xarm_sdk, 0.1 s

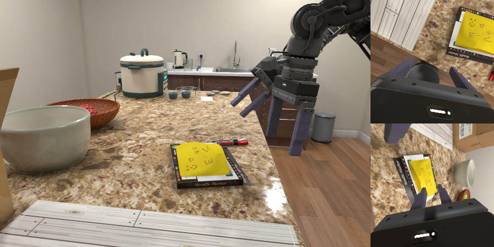R 607 -59 185, 70 20 -68, 66 18 73, 35. L 513 120 155, 10 3 -99, 26 -96 0, 110. Camera 651 741 383, 14 -94 -30, -99 -15 1
right.set_servo_cartesian([606.6, -59.0, 184.8, 133.0, -0.2, 105.3])
right.set_gripper_position(268)
left.set_servo_cartesian([512.8, 119.7, 155.4, -179.9, -5.9, 15.3])
left.set_gripper_position(850)

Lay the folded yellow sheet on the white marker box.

finish()
